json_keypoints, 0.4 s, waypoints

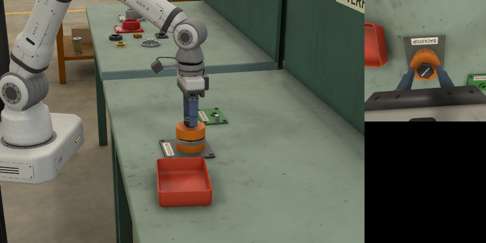R 571 -107 93, 0 -1 -100, -40 92 -1, 51. Camera 815 -1568 680, -17 91 -37, 98 18 0
{"arm": {"points": [570.7, -106.3, 212.9, 585.3, -139.9, 93.1, 556.9, -74.4, 92.6]}}

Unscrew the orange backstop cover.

{"arm": {"points": [570.0, -106.7, 212.0, 554.1, -139.1, 92.1, 587.4, -75.9, 91.9]}}
